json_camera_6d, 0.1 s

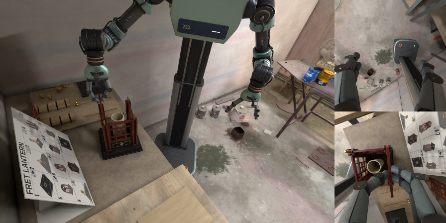R -283 -55 790, -8 86 50, -93 11 -34, 1, tips 0 -10 145, 12 8 147, -12 9 146. L 386 7 974, -11 73 67, -98 -19 4, 126, tips 0 75 145, 12 -74 147, -12 -74 147. Base. Camera 1669, 11 -74 -67
{"right": {"position": [-0.283, -0.055, 0.790], "rotation": [0.346, 0.497, -0.796, -0.935, 0.109, -0.339], "gripper": 0.001, "thumb": [0.000, -0.010, 0.145], "index": [0.012, 0.008, 0.147], "middle": [-0.012, 0.009, 0.146]}, "left": {"position": [0.386, 0.007, 0.974], "rotation": [-0.157, 0.652, -0.741, -0.982, -0.185, 0.045], "gripper": 0.126, "thumb": [0.000, 0.075, 0.145], "index": [0.012, -0.074, 0.147], "middle": [-0.012, -0.074, 0.147]}, "base": [0.000, 0.000, 0.000]}

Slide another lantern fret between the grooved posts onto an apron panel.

{"right": {"position": [-0.286, -0.038, 0.806], "rotation": [0.347, 0.496, -0.796, -0.934, 0.108, -0.340], "gripper": 0.000, "thumb": [0.000, 0.002, 0.140], "index": [0.012, -0.003, 0.142], "middle": [-0.012, -0.001, 0.142]}, "left": {"position": [0.386, 0.007, 0.974], "rotation": [-0.157, 0.653, -0.741, -0.982, -0.185, 0.045], "gripper": 0.126, "thumb": [0.000, 0.075, 0.145], "index": [0.012, -0.074, 0.147], "middle": [-0.012, -0.074, 0.147]}, "base": [0.000, 0.000, 0.000]}
